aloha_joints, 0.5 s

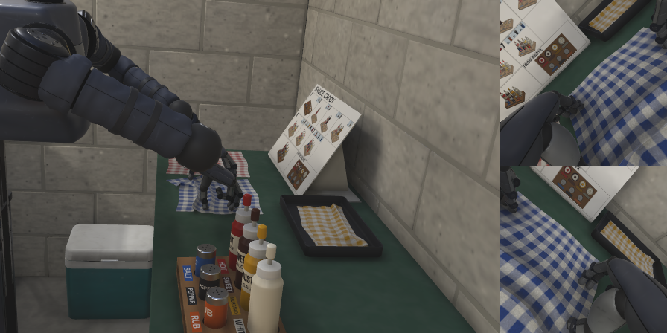R joints 64 -1 -103 91 25 -81 98, 448 128 16, 2 0 -100, 99 11 2, 52, tips 15 14 125, 24 80 125, 6 81 125, -10 40 66, -22 39 59. L joints 16 73 -50 115 27 -41 54, 448 335 12, 3 0 -100, -99 10 -3, 96, tips 17 20 119, 21 -103 125, 4 -103 125, -13 -103 121, -27 -97 106. Torso joints 783. Base. Camera 300 -1231 605, 15 93 -33, 99 -13 9
[0.285, 1.277, -0.870, 2.015, 0.470, -0.716, 0.950, 1.00, 0.017, 0.020, 0.119, 0.021, -0.103, 0.125, 0.004, -0.103, 0.125, -0.013, -0.103, 0.121, -0.027, -0.097, 0.106, 1.126, -0.013, -1.804, 1.587, 0.445, -1.422, 1.704, 0.54, 0.015, 0.014, 0.125, 0.024, 0.080, 0.125, 0.006, 0.081, 0.125, -0.010, 0.040, 0.066, -0.022, 0.039, 0.059, 0.783, 0.000, 0.000, 0.000]

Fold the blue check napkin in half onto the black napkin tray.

[0.290, 1.298, -0.867, 2.035, 0.498, -0.726, 0.945, 1.00, 0.015, 0.011, 0.123, 0.021, -0.105, 0.124, 0.004, -0.110, 0.125, -0.013, -0.106, 0.121, -0.028, -0.104, 0.102, 1.119, -0.017, -1.814, 1.575, 0.428, -1.417, 1.714, 0.38, 0.018, 0.018, 0.125, 0.024, 0.080, 0.126, 0.006, 0.081, 0.126, -0.010, 0.040, 0.066, -0.021, 0.039, 0.059, 0.783, 0.000, 0.000, 0.000]
